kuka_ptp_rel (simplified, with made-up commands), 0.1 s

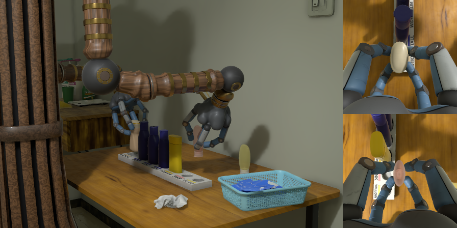R joints -32 -9 37 99 41 -100 35, 452 -152 140, -9 59 -80, 79 -45 -42, 34, tips 0 -28 177, 25 0 177, -1 26 177, -28 1 177. L joints 0 -23 21 109 46 -94 35, 351 220 130, 9 -62 -78, -62 -65 44, 43, tips 0 32 178, 33 -1 178, 1 -31 178, -27 1 178. Torso joints 572. Camera -340 -1623 495, 42 90 -15, 91 -42 -1

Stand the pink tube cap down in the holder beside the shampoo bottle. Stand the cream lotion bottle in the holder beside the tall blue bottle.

R: PTP_REL {A1 0.19, A2 -2.07, A3 -0.94, A4 -0.36, A5 1.01, A6 2.29, A7 -0.53}
R: GRIP(19.0)
L: PTP_REL {A1 0.01, A2 -0.04, A3 -0.05, A4 -0.09, A5 -0.01, A6 0.10, A7 -0.04}
L: GRIP(27.9)
